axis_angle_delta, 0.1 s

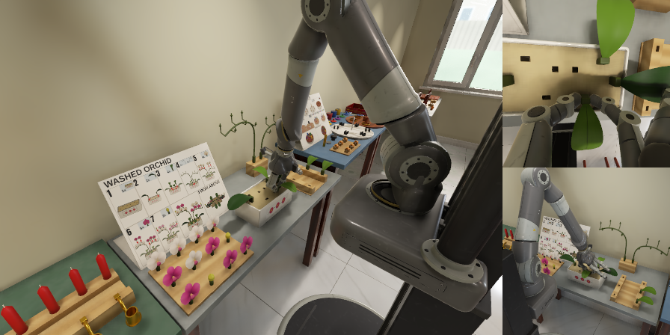R 477 -100 98, 18 -14 -97, 0 -99 14, 12, tips 0 -20 175, 30 126 156, 0 15 177, -30 127 155. Base. Camera 24 621 642, 56 -67 -48, -76 -65 3

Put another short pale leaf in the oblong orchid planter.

position: 0.0 0.0 0.0; rotation: 0.58 0.80 0.16 0.1; gripper: 0.0; thumb: 0.0 0.8 -0.3; index: 0.0 0.0 0.0; middle: 0.0 -1.2 -0.5; ring: 0.0 0.0 0.0
base: 0.0 0.0 0.0
